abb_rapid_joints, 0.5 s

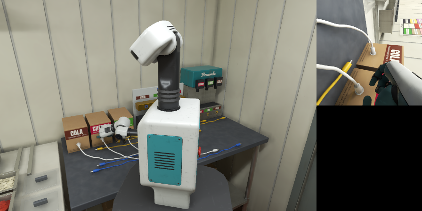R joints -2 45 92 21 -33 -35, 501 -554 86, 40 -65 -65, 85 53 0, 12, tips 18 28 106, 17 66 108, 7 43 74, -10 41 64, -22 40 58. Torso joints 390. Base. Camera -85 541 753, 19 -92 -35, -98 -20 0
MoveAbsJ [-1.6,45.2,91.9,21.5,-33.2,-35.5], vmax, fine, tool0;
g_MoveTo 11.6;
Set_thumb [17.6,28.0,106.2];
Set_index [17.3,66.1,107.7];
Set_middle [6.5,43.2,74.0];
Set_ring [-9.7,40.6,63.9];
Set_little [-22.1,39.8,57.7];
Set_torso [390.4];
Set_base [0.0,0.0,0.0];

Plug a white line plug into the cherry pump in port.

MoveAbsJ [-12.0,42.6,105.2,-8.2,-51.0,0.7], vmax, fine, tool0;
g_MoveTo 11.4;
Set_thumb [18.2,28.0,106.4];
Set_index [16.9,66.5,107.9];
Set_middle [6.5,43.2,74.1];
Set_ring [-9.7,40.6,65.3];
Set_little [-21.1,39.7,59.0];
Set_base [0.1,0.1,0.0];
